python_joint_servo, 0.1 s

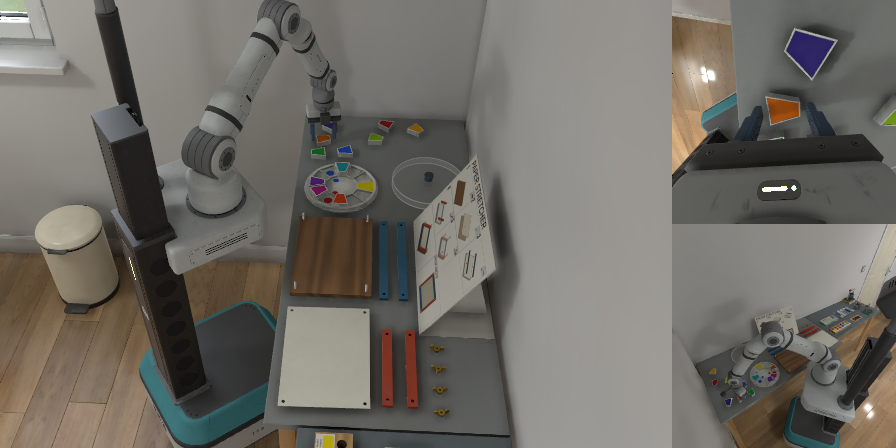R joints -25 51 99 0 31 139, 561 234 29, 0 0 -100, 92 -40 0, 62. Torso joints 556. Base. Camera -451 -1340 1414, 41 60 -69, 83 -55 1
arm.servo_j([-0.437, 0.882, 1.725, 0.004, 0.537, 2.418])
arm.gripper.move(0.062)
torso.move(0.556)
base.move(0.000, 0.000, 0.000)

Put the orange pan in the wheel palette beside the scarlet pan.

arm.servo_j([-0.437, 0.891, 1.724, 0.004, 0.527, 2.418])
